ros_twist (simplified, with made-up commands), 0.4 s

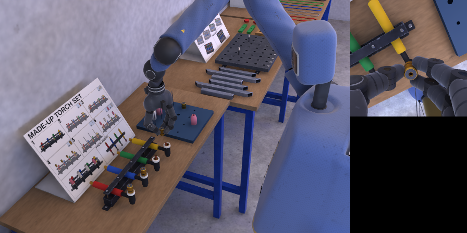R 598 31 125, 0 -3 -100, -46 -89 3, 8, tips 0 -16 176, 15 15 178, -15 13 178. Base. Camera -79 963 998, 45 -68 -58, -86 -52 -5

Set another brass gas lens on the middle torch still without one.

twist: {linear: {x: -0.062, y: 0.186, z: 0.026}, angular: {x: -0.03, y: 0.03, z: 1.10}}
gripper: {position: 0.000}
thumb: {thumb_x: 0.000, thumb_y: 0.000, thumb_z: 0.000}
index: {index_x: 0.000, index_y: 0.000, index_z: 0.000}
middle: {middle_x: 0.000, middle_y: 0.000, middle_z: 0.000}
cmd_vel: {linear: {x: 0.000, y: 0.000}, angular: {z: 0.000}}
